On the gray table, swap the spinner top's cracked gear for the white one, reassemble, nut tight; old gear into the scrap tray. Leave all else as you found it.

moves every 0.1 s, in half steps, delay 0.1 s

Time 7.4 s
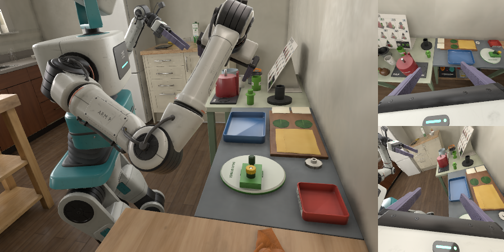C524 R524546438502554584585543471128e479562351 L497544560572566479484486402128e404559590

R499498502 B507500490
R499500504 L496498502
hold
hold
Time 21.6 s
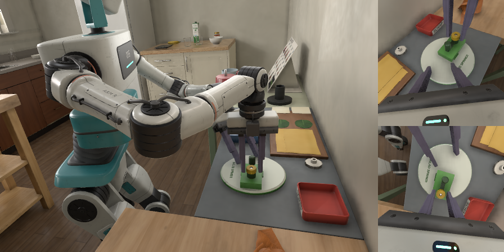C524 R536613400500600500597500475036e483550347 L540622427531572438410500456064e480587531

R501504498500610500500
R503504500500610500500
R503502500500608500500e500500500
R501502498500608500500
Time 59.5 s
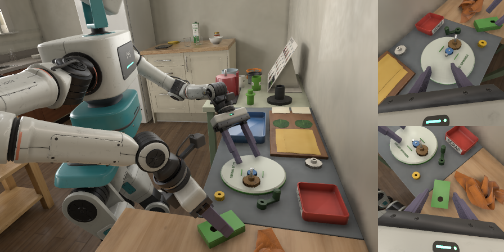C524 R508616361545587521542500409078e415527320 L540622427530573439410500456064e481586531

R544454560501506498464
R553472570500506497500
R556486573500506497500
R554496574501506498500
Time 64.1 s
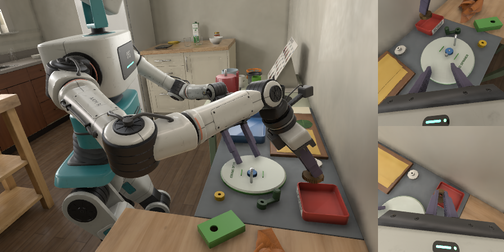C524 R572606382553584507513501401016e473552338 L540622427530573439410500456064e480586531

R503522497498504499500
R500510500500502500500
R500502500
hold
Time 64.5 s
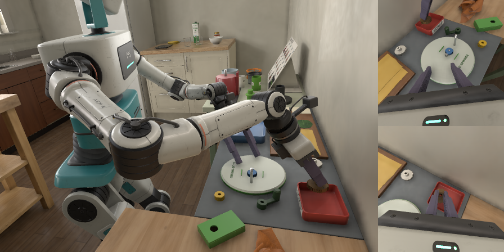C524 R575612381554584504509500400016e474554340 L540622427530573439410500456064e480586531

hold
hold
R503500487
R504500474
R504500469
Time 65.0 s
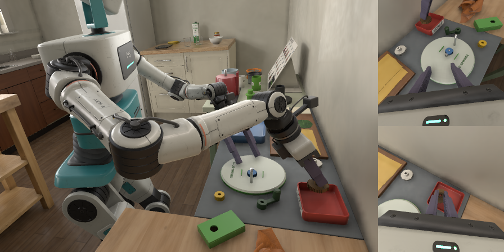C524 R576612380553584505509500400016e474554340 L540622427530573439410500456064e480586531

R502502470
R502502480
hold
hold
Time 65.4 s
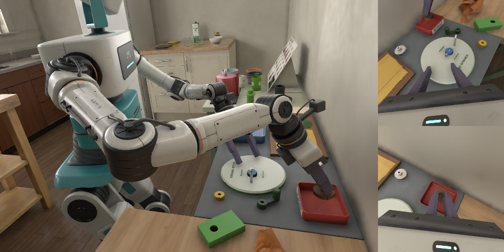C524 R576612374553584505509500400016e472554338 L540622427530573439410500456064e481586531

R502500501
hold
hold
hold
R500512500
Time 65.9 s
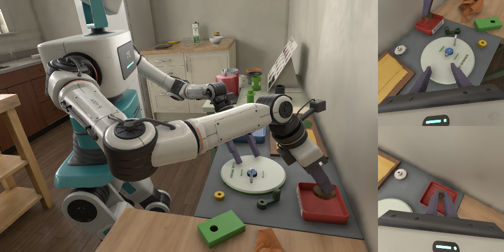C524 R576612374553584505509500400016e473554338 L540622427530573439410500456064e480586531

R500524503
R500536503
R500542503
R502536501
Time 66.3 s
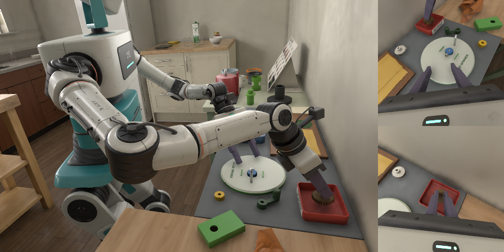C524 R576618374553584505509500400016e473555339 L540622427530573439410500456064e480586531

R502524501
R500510500
R500504500500500500514
hold
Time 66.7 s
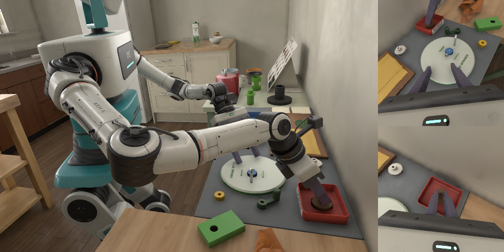C524 R576622374553584505509500400016e473557340 L540622427530573439410500456064e480586531

hold
hold
hold
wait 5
R500494500
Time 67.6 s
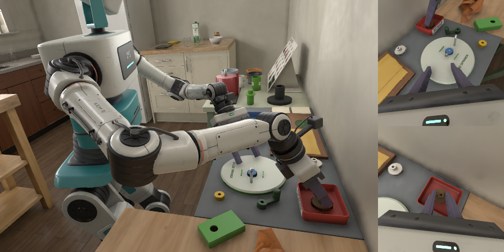C524 R576622374553584505509500400030e473558340 L540622427530573439410500456064e480586531

R500488500
R501476498
R503470505
R509472529500494500500
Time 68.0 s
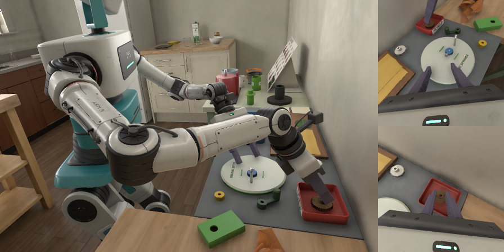C524 R576618375554584505509500400030e473557339 L540622427530573439410500456064e480586531

R518480558500488500500e528490522
R526488576500488500500
R528494583500490500500
R527500588500492500500
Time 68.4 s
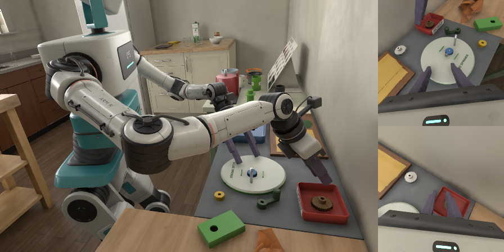C524 R581614388553584509516500401030e478555344 L540622427530573439410500456064e480586531

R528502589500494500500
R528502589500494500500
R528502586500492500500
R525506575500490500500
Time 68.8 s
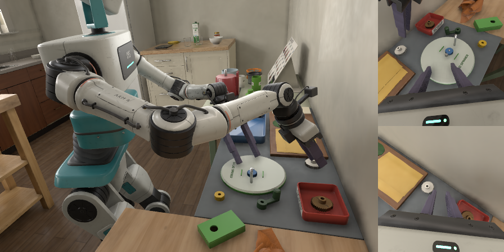C524 R587614408552585512522500402030e488556357 L540622427530573439410500456064e481586531

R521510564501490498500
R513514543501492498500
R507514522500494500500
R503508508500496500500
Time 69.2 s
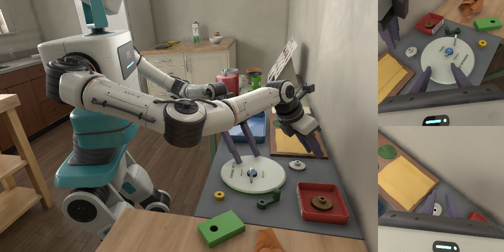C524 R591616420551584515528500404030e493557368 L540622427530573439410500456064e481586531

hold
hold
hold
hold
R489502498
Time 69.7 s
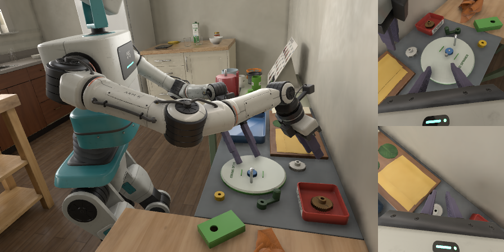C524 R591617420551584516529500404030e493557369 L540622427530573439410500456064e481586531

R474502496
R457502494
R446502492
R453502493
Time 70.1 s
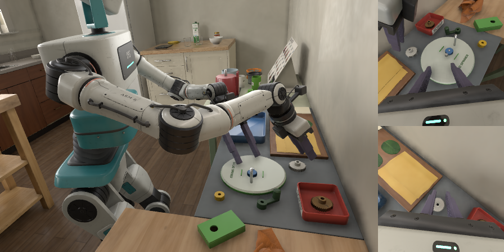C524 R584617420551584516529500404030e491558363 L540622427530573439410500456064e481586531

R469500496
R484502500
hold
hold
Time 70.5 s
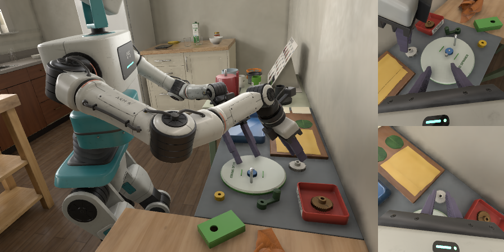C524 R578617419551584516529500404030e487559357 L540622427530573439410500456064e481586531

hold
hold
R503512500
R503524500
R500528500
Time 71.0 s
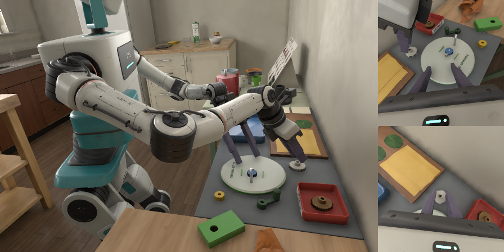C524 R578619419551584516529500404030e487559358 L540622427530573439410500456064e481586531

R500524500
R500514500
hold
hold
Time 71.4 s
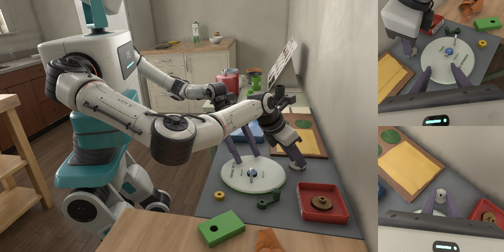C524 R578623419551584516529500404030e487561358 L540622427530573439410500456064e481586531

R500502500500500500470
hold
hold
R501500498
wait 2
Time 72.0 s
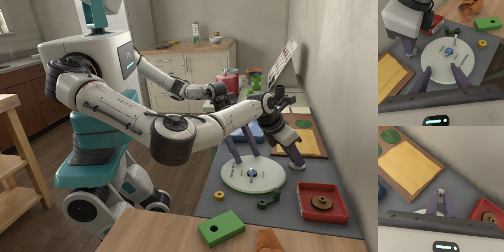C524 R578623419551584516529500404017e487561358 L540622427530573439410500456064e481586531

hold
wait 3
R500486500
R500470500
R493446496
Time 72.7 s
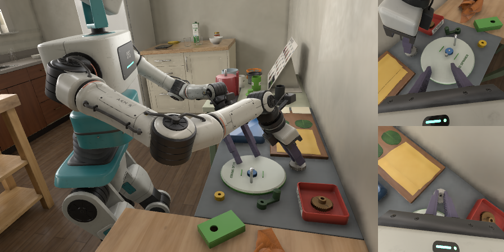C524 R578621419551584516529500404017e487561358 L540622427530573439410500456064e481586531

R481430491
R459430480
R436442470
R421462463e455478436
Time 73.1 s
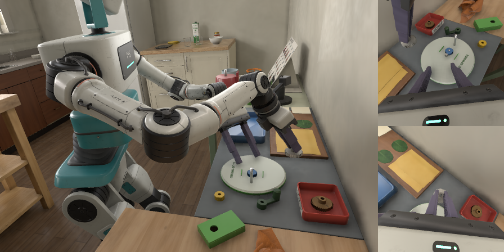C524 R571606416552584516529500404017e485556352 L540622427530573439410500456064e481586531

R411482459e443480431
R407496458
R407506458
R415510460
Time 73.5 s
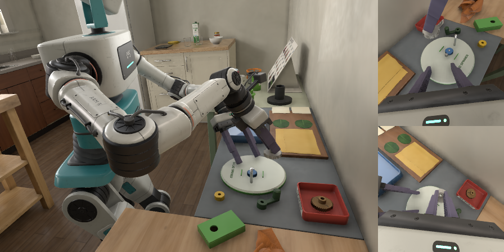C524 R551602407552584516529500404017e473552338 L540622427530573439410500456064e480586531

R426514467
R450518478
R474518488
R488512495
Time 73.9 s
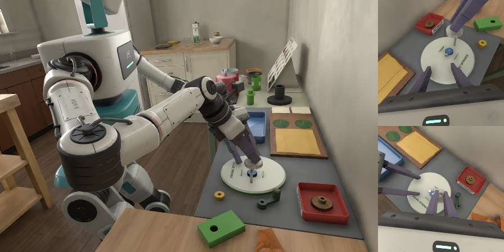C524 R538605401552584516529500404017e460550329 L540622427530573439410500456064e480586531

hold
hold
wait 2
R500504500
R500508500
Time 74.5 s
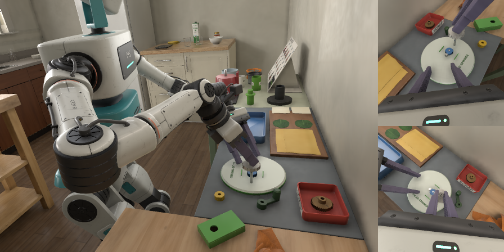C524 R537606400551584516529500404017e459550328 L540622427530573439410500456064e480586531

R501512498
R503512500
R502512501
R500512500
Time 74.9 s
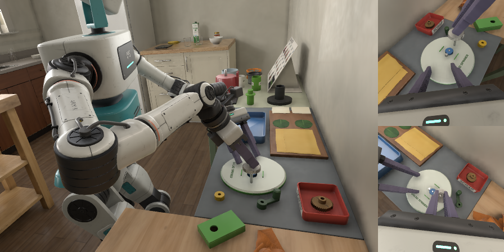C524 R537608400551584516529500404017e459551328 L540622427530573439410500456064e480586531

R500510500
R500506500
R500504500
R501506498
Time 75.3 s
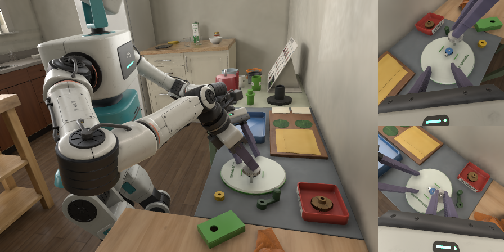C524 R537610400551584516529500404017e459551328 L540622427530573439410500456064e480586531

R501508498
R500510500
R500512500
R500512500
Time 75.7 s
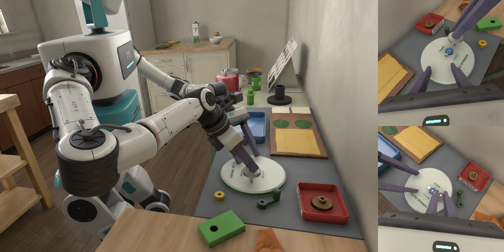C524 R537611400551584516529500404017e458552328 L540622427530573439410500456064e480586531

R500512500
R502512501
R503512500
R500512500
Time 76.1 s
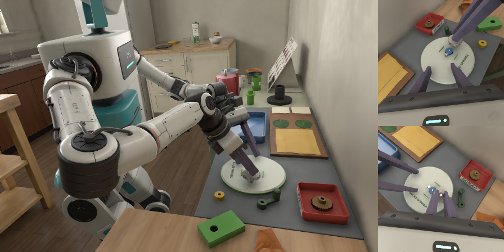C524 R537614400551584516529500404017e458553329 L540622427530573439410500456064e480586531

R500510500
R500512500
R500512500
R500512500
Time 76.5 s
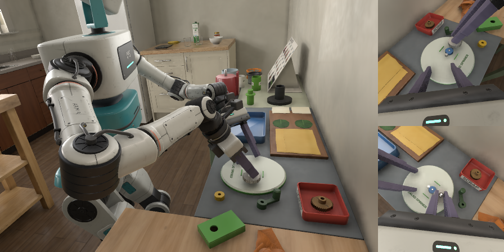C524 R537616400551584516529500404017e458554329 L540622427530573439410500456064e480586531

R500512500
R501512498
R501510498
R500506500
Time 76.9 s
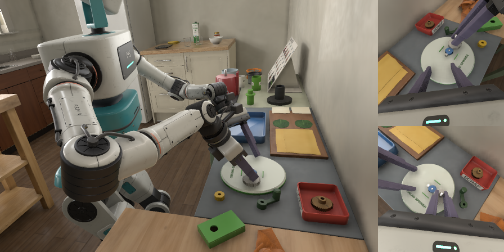C524 R537619400551584516529500404017e458555329 L540622427530573439410500456064e480586531

hold
R500502500
hold
R500502500500500500513
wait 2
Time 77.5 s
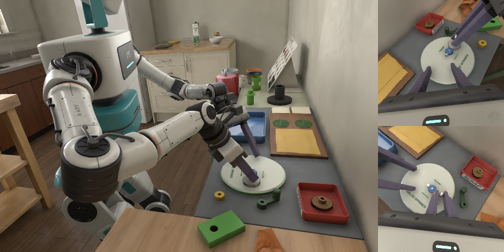C524 R537619400551584516529500404017e458555329 L540622427530573439410500456064e480586531

hold
hold
R503490500
R503476500
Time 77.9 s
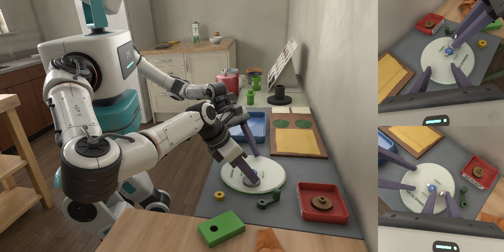C524 R537620400551584516529500404030e458555329 L540622427530573439410500456064e480586531

R501456498
R497442497500500500540e499470492
R483450477499496502540
R464472450499494504540
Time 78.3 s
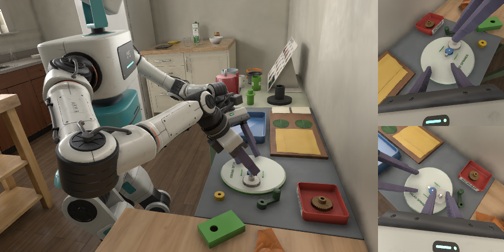C524 R537611400552584516529500404030e458551328 L540622427530573439410500456064e480586531

R450488430499492504540
R445494420500494503540
R442500417500494503529
R442502417497494503500
